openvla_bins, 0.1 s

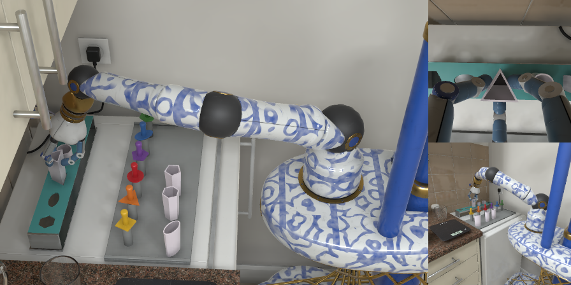R -383 37 1605, -40 68 62, 49 -41 77, 24, tips 0 -20 147, 17 10 146, -18 11 147. Base. Camera 2091, 0 -74 -68

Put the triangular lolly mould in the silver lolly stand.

128 134 134 128 128 128 16 128 128 128 128 128 128 128 128 128 128 128 128
